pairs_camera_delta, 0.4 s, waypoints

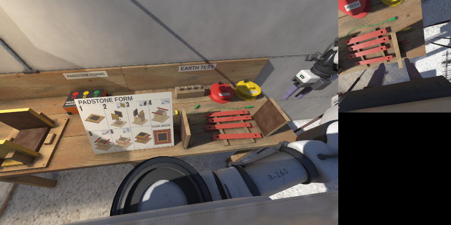R 543 -72 536, -1 59 81, 100 -5 5, 52. Base. Camera 648, 0 -60 -80

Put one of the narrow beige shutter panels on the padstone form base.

position x=+11 y=+47 z=+69 rotation rx=+0.0 ry=-0.1 rz=-0.7 | base forward=+0 left=+0 turn_left=+0.0
